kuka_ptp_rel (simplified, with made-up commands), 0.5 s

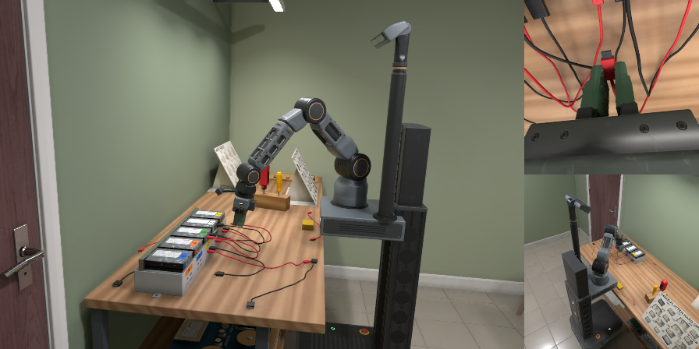R joints -33 38 101 -10 33 42, 485 256 118, 17 0 -99, -1 -100 0, 12. Torso joints 548. Base. Camera 217 1671 598, 13 -97 -20, -99 -14 3

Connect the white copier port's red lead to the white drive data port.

PTP_REL {A1 1.75, A2 6.03, A3 -8.30, A4 1.24, A5 1.93, A6 -3.66}
GRIP(0.0)
